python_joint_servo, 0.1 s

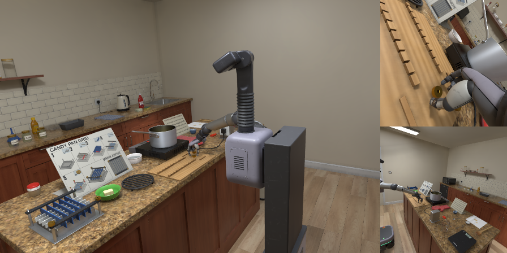R joints 104 55 44 56 -33 -37 -47, 601 -399 31, 0 0 -100, 94 34 0, 24, tips 12 14 105, 13 65 106, 5 36 62, -8 34 55. Torso joints 826. Base. Camera -354 925 657, 57 -78 -26, -82 -57 -8
arm.servo_j([1.812, 0.962, 0.760, 0.973, -0.579, -0.639, -0.823])
arm.gripper.move(0.024)
arm.move_thumb(0.012, 0.014, 0.105)
arm.move_index(0.013, 0.065, 0.106)
arm.move_middle(0.005, 0.036, 0.062)
arm.move_ring(-0.008, 0.034, 0.055)
torso.move(0.826)
base.move(0.000, 0.000, 0.000)

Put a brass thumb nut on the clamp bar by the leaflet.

arm.servo_j([1.794, 0.961, 0.765, 0.972, -0.572, -0.627, -0.834])
arm.gripper.move(0.025)
arm.move_thumb(0.013, 0.014, 0.105)
